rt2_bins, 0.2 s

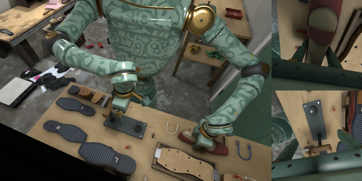R 443 52 997, 0 1 -100, 100 -1 0, 110. L 406 404 834, 0 0 -100, 100 -1 0, 52. Base. Camera 686 163 1498, -56 -16 -81, -32 95 3

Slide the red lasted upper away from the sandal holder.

0 128 128 128 128 128 128 0 123 128 128 128 128 128 156 128 128 128
